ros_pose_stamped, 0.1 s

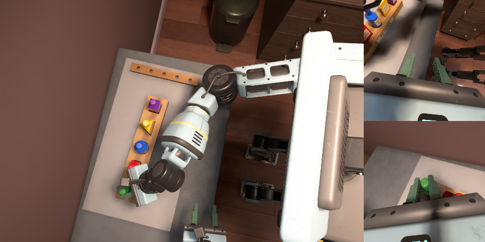R 627 182 139, 65 37 -67, 49 -87 -1, 18. L 372 181 190, 5 -70 -71, -100 -8 1, 42. Base. Camera 453 90 1076, 4 -17 -98, -98 -19 -1
right_pose: {position: {x: 0.6274, y: 0.1824, z: 0.1393}, orientation: {x: -0.883, y: -0.230, z: -0.394, w: 0.107}}
right_gripper: {position: 0.0184}
left_pose: {position: {x: 0.3720, y: 0.1811, z: 0.1898}, orientation: {x: 0.681, y: -0.626, z: 0.278, w: 0.261}}
left_gripper: {position: 0.0422}
base: {forward: 0.0000, left: 0.0000, turn_left: 0.000}

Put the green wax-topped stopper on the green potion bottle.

right_pose: {position: {x: 0.6272, y: 0.1825, z: 0.1324}, orientation: {x: -0.883, y: -0.230, z: -0.394, w: 0.107}}
right_gripper: {position: 0.0000}
base: {forward: 0.0002, left: 0.0000, turn_left: 0.000}
